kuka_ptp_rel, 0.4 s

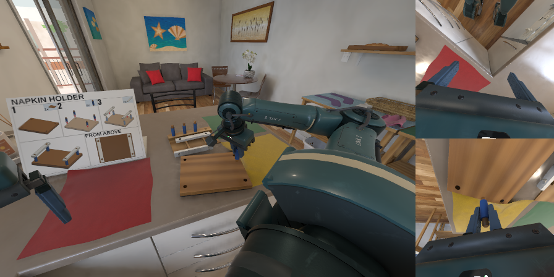R joints 101 97 -93 129 -103 109 -55, 288 -468 997, -3 -35 -94, 100 -10 1, 17. L joints 108 23 -81 109 112 -100 89, 350 40 1104, 0 0 -100, 0 100 0, 110. Torso joints 386. Base. Head -49 33. Camera 88 -67 1334, 55 -64 -54, -76 -65 0

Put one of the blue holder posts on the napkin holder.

R: PTP_REL {A1 0.39, A2 5.13, A3 -2.34, A4 9.93, A5 2.04, A6 2.18, A7 13.25}
R: GRIP(0.5)
L: PTP_REL {A1 0.12, A2 -0.06, A3 0.08, A4 -0.16, A5 0.14, A6 -0.12, A7 -0.05}
SET_torso({t1 -1.3})
